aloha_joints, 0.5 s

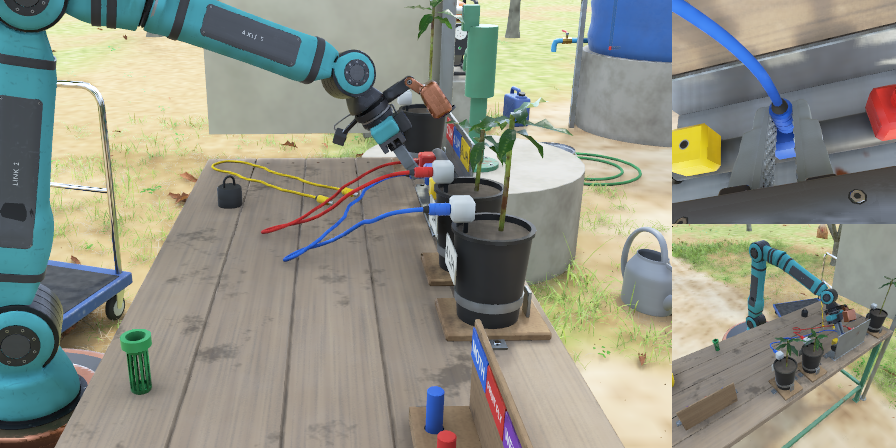R joints -14 5 107 -14 35 24, 793 151 83, 57 -1 -82, 1 100 0, 14. Camera 613 -1230 495, 2 94 -35, 100 -2 -1
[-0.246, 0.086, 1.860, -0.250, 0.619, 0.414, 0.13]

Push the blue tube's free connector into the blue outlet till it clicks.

[-0.246, 0.083, 1.863, -0.251, 0.617, 0.415, 0.33]
